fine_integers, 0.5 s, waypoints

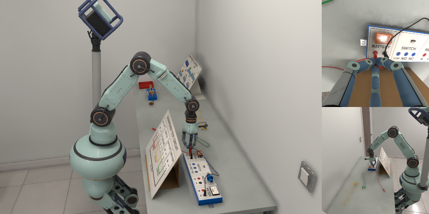R 443 -144 89, -7 -16 -98, -38 -91 17, 0, tips 0 -8 147, 7 4 147, -7 4 147. Base. Camera 150 -1453 1054, 9 88 -47, 99 -13 -4
44253,-14372,8947,29142,-5807,-561,12,0,-751,14688,750,431,14703,-678,428,14680,0,0,0

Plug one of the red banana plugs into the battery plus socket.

44344,-14839,8760,30416,-6111,-213,0,0,-136,14319,-153,-97,14204,78,-4,14233,-6,-11,1
